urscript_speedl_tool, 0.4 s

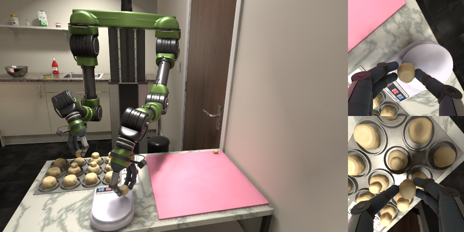R -403 480 872, 0 100 -1, -84 1 54, 25, tips 0 -21 145, 12 21 147, -12 22 146. L -152 476 626, 0 100 1, -46 1 -89, 27, tips 0 23 145, 12 -22 146, -12 -22 146. Base. Camera 563, 1 32 95, 100 -4 0

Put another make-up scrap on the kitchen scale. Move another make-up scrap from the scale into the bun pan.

speedl(in_tool([-0.021, 0.050, 0.067, 0.00, 0.00, 0.00]), a=5) # right
rq_move(208) # right
set_thumb([0.000, 0.000, 0.000]) # right
set_index([0.000, 0.000, 0.000]) # right
set_middle([0.000, 0.000, 0.000]) # right
speedl(in_tool([-0.020, 0.094, 0.037, 0.00, 0.00, 0.00]), a=5) # left
rq_move(203) # left
set_thumb([0.000, 0.000, 0.000]) # left
set_index([0.000, 0.000, 0.000]) # left
set_middle([0.000, 0.000, 0.000]) # left
set_base([0.000, 0.000, 0.000])
